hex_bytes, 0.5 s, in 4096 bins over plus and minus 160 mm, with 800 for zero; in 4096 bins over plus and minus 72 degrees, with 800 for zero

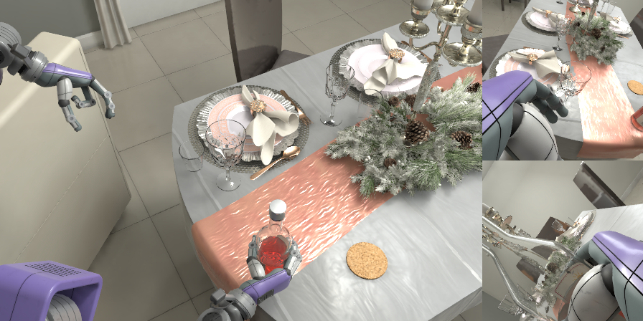R 60 872 496, 6 0 100, 100 0 -6, 57, tips 14 10 124, 19 82 125, 3 82 125, -13 84 122. L -322 683 689, 36 74 -57, -67 -22 -71, 63, tips 15 -8 124, 24 -85 125, 6 -86 125, -10 -41 66. Camera 1785, -1 77 64, 100 1 0

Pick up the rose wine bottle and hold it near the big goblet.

7F6299A569EF8028029018008008008047F47FC80080080080080080086C6EE8A87029BC8FE5A0800800800800800800800800800800800800
